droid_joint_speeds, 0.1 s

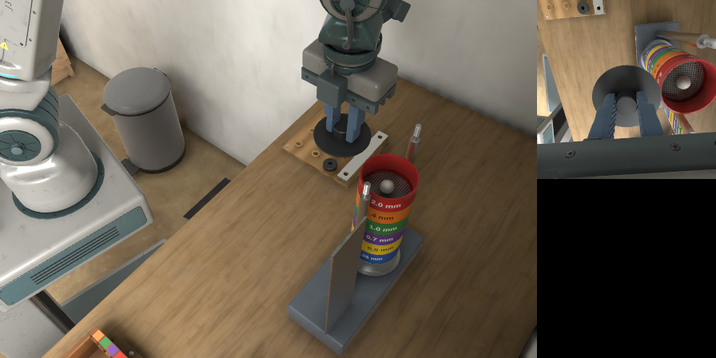R joints 24 21 -29 91 11 70 -67, 410 -358 307, 0 0 -100, 22 -98 0, 23. Torso joints 523. Base. Camera 58 -698 822, 33 51 -79, 80 -60 -5

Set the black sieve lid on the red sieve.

[0.33, 0.39, 0.03, -0.62, 0.15, 0.26, -0.22, 0.87, 0.000, 0.000, 0.000, 0.00]
